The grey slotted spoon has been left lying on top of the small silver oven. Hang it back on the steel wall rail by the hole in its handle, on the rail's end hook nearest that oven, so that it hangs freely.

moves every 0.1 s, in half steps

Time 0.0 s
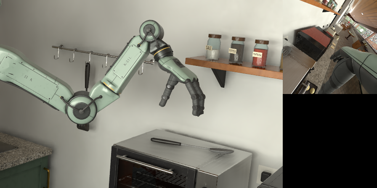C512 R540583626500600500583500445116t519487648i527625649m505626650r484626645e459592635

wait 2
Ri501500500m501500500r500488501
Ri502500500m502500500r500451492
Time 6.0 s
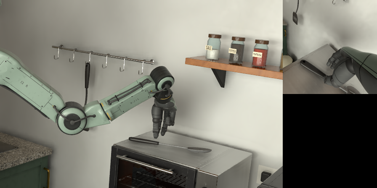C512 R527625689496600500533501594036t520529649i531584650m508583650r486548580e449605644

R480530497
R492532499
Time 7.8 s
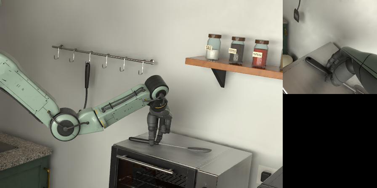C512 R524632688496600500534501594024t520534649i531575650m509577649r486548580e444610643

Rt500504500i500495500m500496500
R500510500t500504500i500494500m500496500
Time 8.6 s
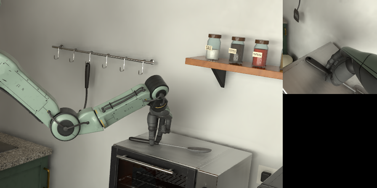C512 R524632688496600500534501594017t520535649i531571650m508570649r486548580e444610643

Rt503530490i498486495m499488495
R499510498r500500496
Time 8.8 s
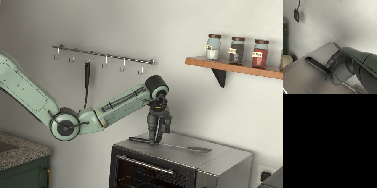C512 R524632688496600500534501594015t520537649i531571650m508570649r486548576e444610643

Ri497485495r500500497
Rm499488494r500500497
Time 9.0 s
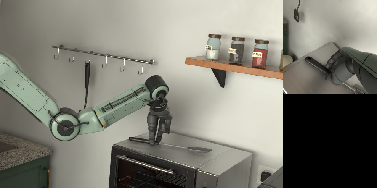C512 R524632688496600500534501594014t520537649i531571650m508570649r486548574e444610643

Rr500501497
hold
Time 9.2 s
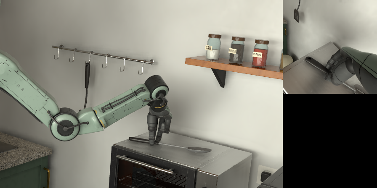C512 R524632688496600501534501594014t519537649i530570650m508569649r486549573e444610643

Rr500501497
R502500499500500500500
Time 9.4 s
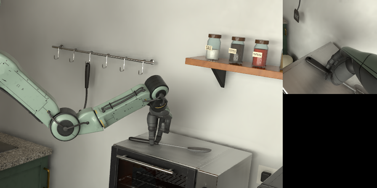C512 R524632688496600501534501594014t519537649i530570650m508569649r486549571e444610643

R502496499r500501497
R500482500498502501500
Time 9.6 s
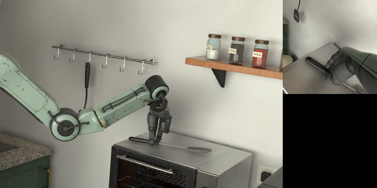C512 R524632688496600501534501594014t519537649i530570650m508569649r486550570e444610643

R497462502500504500500
R494444509502508499500r500502499
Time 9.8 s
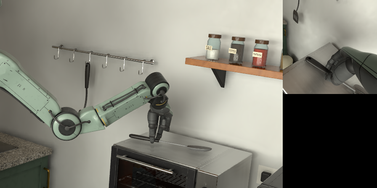C512 R524628689496600501535501594014t519537649i530570650m508569649r486550568e445609643

R490432517502516499500
R488430527503524498500
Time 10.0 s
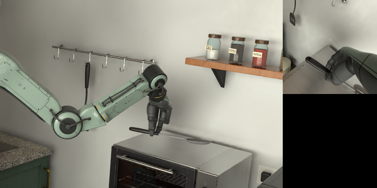C512 R523621690496600502540500591014t519537649i530570650m508569649r486552568e446608644

R485436536505530496500
R481442542506532498500
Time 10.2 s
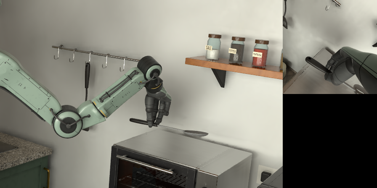C512 R522614694498600504551498586014t519537649i530570650m508569649r486552568e445608647

R480448543506534498500
R478450541506534498500
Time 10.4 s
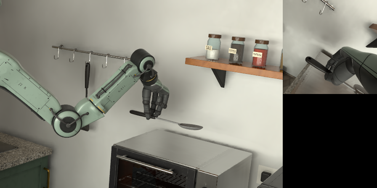C512 R519608699499600507561495579014t519537649i530570650m508569649r486552568e444609650

R478450541508532497500
R478450541508532497500
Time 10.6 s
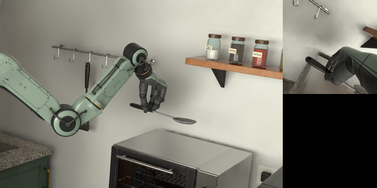C512 R517602704501600510571492570014t519537649i530570650m508569649r486552568e442609654

R478450541508534497500
R478450541508534497500
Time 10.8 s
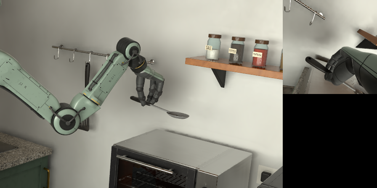C512 R515597709504599512579489560014t519537649i530570650m508569649r486552568e441609658

R477450540508534497500
R477450540508534497500
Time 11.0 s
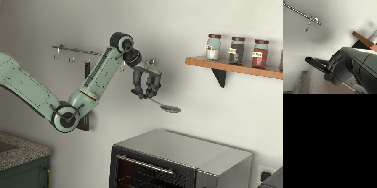C512 R513591713507599515587487548014t519537649i530570650m508569649r486552568e439608663

R477452540508532497500
R476454541508532497500
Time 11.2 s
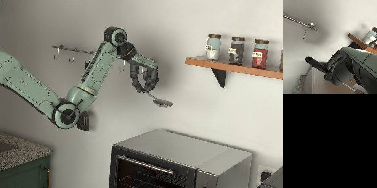C512 R510586718510598517592484536014t519537649i530570650m508569649r486552568e438606668

R476454541508532497500
R476456541508534497500
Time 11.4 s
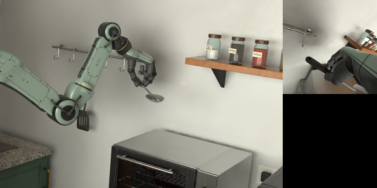C512 R508581722513597519595482524014t519537649i530570650m508569649r486552568e436604674

R477458542508534497500
R478466541508530497500
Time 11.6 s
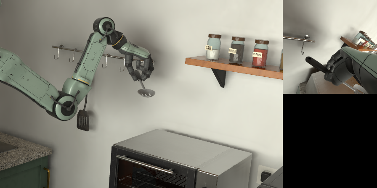C512 R506576727517596521598481510014t519537649i530570650m508569649r486552568e434602680

R483476538505526496500
R488486531503522498500
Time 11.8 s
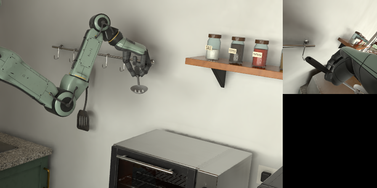C512 R504573731520596521598479500014t519537649i530570650m508569649r486552568e432600685

R492492523502516499500
R495496516502510499500
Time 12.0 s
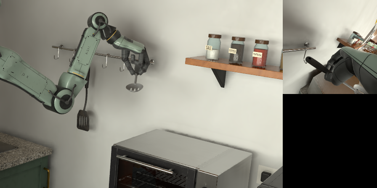C512 R503572734522595520598479493014t519537649i530570650m508569649r486552568e430599689

R497498510500506497500
R498500504499504498500
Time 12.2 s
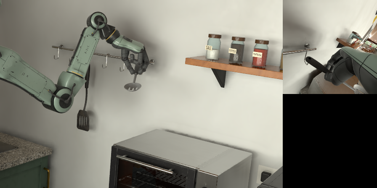C512 R503572735523595520597478490014t519537649i530570650m508569649r486552568e429598690

hold
hold
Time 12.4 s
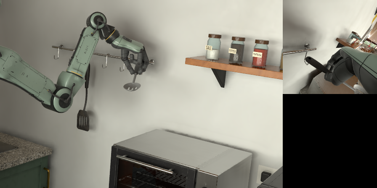C512 R502572735524595520597478490014t519537649i530570650m508569649r486552568e428598690

hold
R500510500504506505500
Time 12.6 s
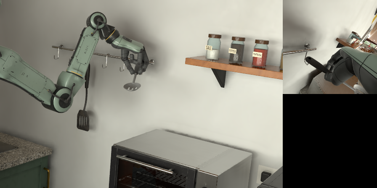C512 R502572736523595520597479489014t519537649i530570650m508569649r486552568e428598690

R497518500508514507500
R497518500
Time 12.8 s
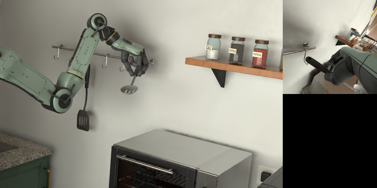C512 R502575736522595522597481483014t519537649i530570650m508569649r486552568e428599690

R498512501
R498510501
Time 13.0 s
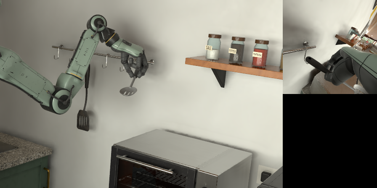C512 R502576736522595522597481483014t519537649i530570650m508569649r486552568e428600690

R500512500
R500510500
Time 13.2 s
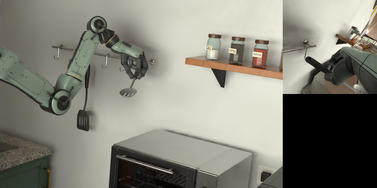C512 R502578736522595522597481483014t519537649i530570650m508569649r486552568e427601689

R500506500
R500502500
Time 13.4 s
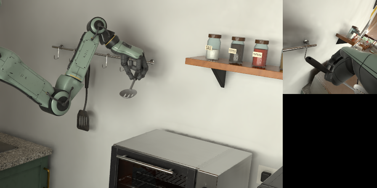C512 R502578736522595522597481483014t519537649i530570650m508569649r486552568e427601689

hold
hold
R493506500503508500500
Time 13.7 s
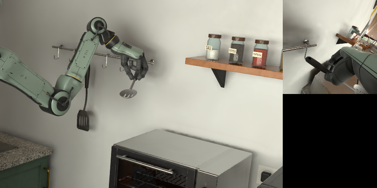C512 R502578736522595522597481483014t519537649i530570650m508569649r486552568e427601689

R487512502507516500500
R482520503513520498500
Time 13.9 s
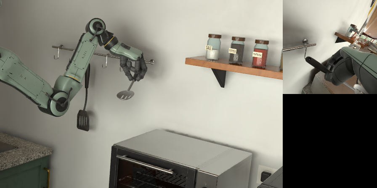C512 R501580736523595523596482477014t519537649i530570650m508569649r486552568e425602689

R482526503518522497500
R484530505522520493500
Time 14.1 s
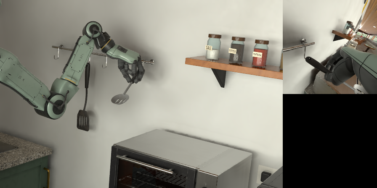C512 R499582737527592527593483468014t519537649i530570650m508569649r486552568e422606689

R488530507526516491500
R492530509529514488500
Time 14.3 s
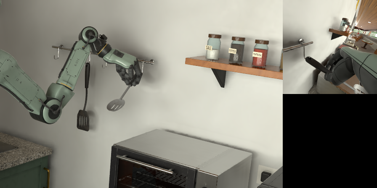C512 R498586738532588534590483460014t519537649i530570650m508569649r486552568e418610686

R494530509529512488500
R496530511530510490500
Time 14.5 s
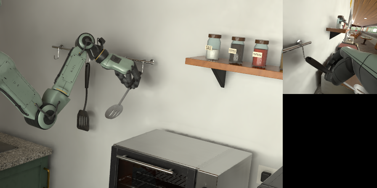C512 R498589740538582542587484454014t519537649i530570650m508569649r486552568e414615683

R497528512532510489500
R498528514530510487500
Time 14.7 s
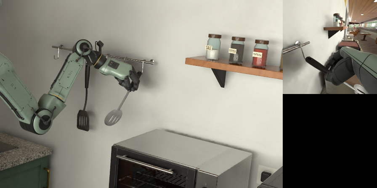C512 R498592741543575551585486449014t519537649i530570650m508569649r486552568e411620680

R498528514530508487500
R502528516532506486500
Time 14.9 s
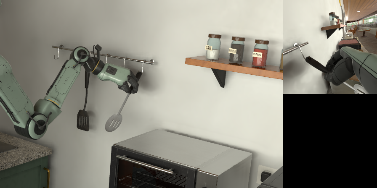C512 R498594743548566557583488445014t519537649i530570650m508569649r486552568e407623676

R505526516532506486500
R506524518532506486500
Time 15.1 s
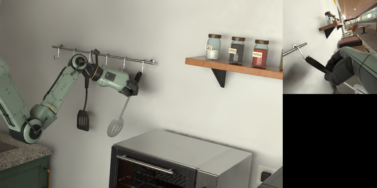C512 R499597746553556564581491442014t519537649i530570650m508569649r486552568e404627672

R507522520532504486500
R508522521531502484500
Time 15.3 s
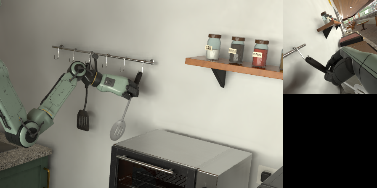C512 R500599748556545569579494439014t519537649i530570650m508569649r486552568e401629669

R510520523531502484500
R511518522531502484500
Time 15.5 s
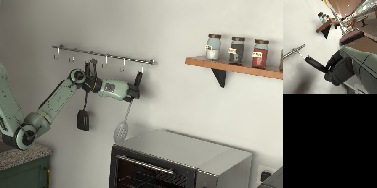C512 R501601751559533573578496438014t519537649i530570650m508569649r486552568e399631667

R514516522531500482500
R515518524530500480500
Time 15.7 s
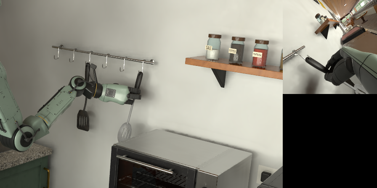C512 R503602754561520576578498438014t519537649i530570650m508569649r486552568e398632665

R514516522528500481500
R512512519522500486500
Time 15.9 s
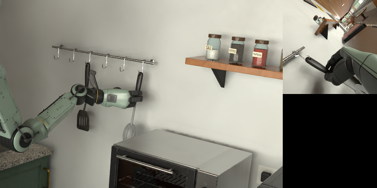C512 R504603756562507578578499438014t519537649i530570650m508569649r486552568e397632665

R507508512516500491500
R502504506
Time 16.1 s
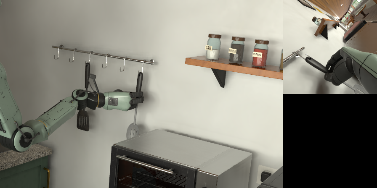C512 R505604758562500578578500438014t519537649i530570650m508569649r486552568e397632665

R501500502502500499500
hold
